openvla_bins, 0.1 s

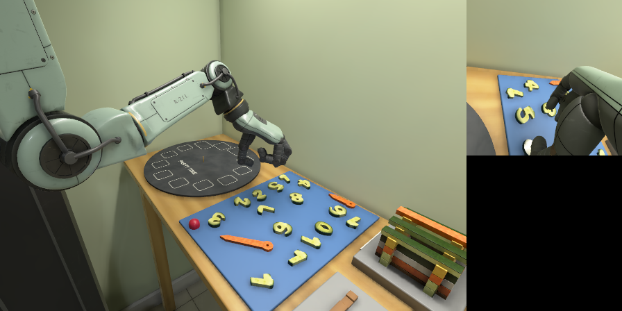R 82 30 667, 1 90 44, 100 2 -8, 32, tips 21 21 131, 21 91 133, 8 53 90, -13 48 80. Base. Camera 1270, 0 -90 -44

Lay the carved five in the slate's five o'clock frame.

137 137 135 128 145 137 71 128 128 128 128 128 128 128 128 128 128 128 128 128 128 128
